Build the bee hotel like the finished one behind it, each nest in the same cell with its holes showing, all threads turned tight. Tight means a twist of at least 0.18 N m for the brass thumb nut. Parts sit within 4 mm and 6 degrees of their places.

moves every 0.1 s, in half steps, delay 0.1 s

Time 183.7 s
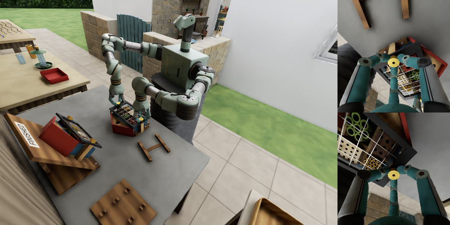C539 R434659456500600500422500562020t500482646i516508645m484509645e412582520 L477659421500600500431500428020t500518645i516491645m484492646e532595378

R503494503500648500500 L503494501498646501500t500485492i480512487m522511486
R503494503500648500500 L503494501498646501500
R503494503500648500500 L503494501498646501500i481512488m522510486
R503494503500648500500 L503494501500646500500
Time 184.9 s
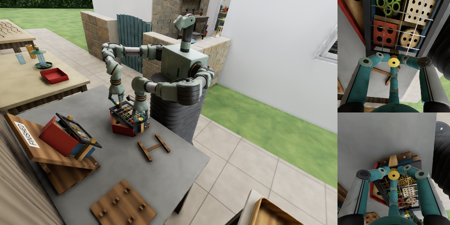C539 R434659456500600500600500498020t500482645i515508645m484509645e410597522 L477659421500600500508500600020t500518645i516492645m484492645e531579380

R503494501500648500500t500516492m520486487 L503494501500646500500
R503494501500648500500 L503494501500646500500t500488494i484509491m517508490
R503494501500648500500 L503494501498646501500t500490495i487507493m515507492
R503494501500640500500 L503494501498640501500
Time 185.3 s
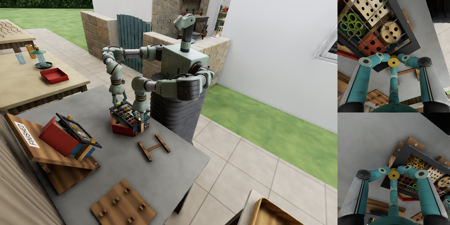C539 R434659456500600500566500425020t500482645i515508645m484509645e410603522 L477659421500600500578500562020t500518645i516491646m484492645e530575382

R503494501500602500500t500513494i482494491m516488490 L503494501500602500500
Rt500510495i485496493m513490492 L503494501500558500500
R501494502500522500500
hold
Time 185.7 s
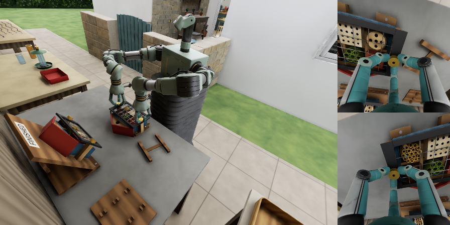C539 R434659456500600500509500400020t500482645i515509646m484509645e411608521 L477659421500600500600500504020t500518645i516491646m484492646e530572383

Rt500511495i485494492
hold
Rt500513493i483492490m517489489
Rt500515492i480490488m519488488
Rt500516492i479490487m520487487 L503492501
L503490501
hold
Lt500489495i485508492m516507491
